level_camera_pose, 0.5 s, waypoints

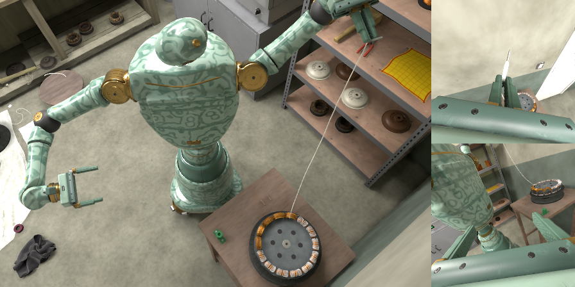R -482 1060 429, 94 18 29, 26 13 -96, 110. L 332 555 584, 29 38 -88, -95 21 -23, 7. Base. Camera 1380, -4 88 48, 100 5 0
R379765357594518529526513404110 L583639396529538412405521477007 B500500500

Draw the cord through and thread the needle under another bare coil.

L584636397530536412405521477000
